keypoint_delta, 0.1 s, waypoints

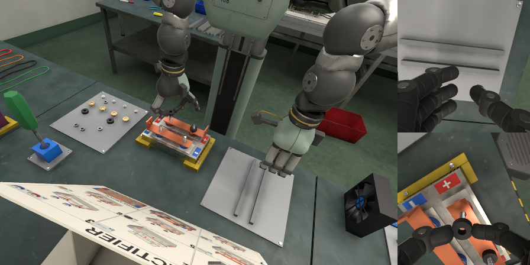R -33 429 486, 0 100 0, 78 0 63, 18, tips 0 -20 129, 23 91 139, 0 15 131, -23 87 140. L 240 398 303, -1 100 1, 40 0 92, 13, tips 0 16 145, 23 -15 146, 0 -15 147, -23 -15 147. Base. Camera 517, 9 72 69, 99 -12 0

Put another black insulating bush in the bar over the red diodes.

R500506500510500510488500492t500502498i500503498m500496499r500500500 L499500500504501504500500496t500501500i500500500m500500500r500500500 B500500500
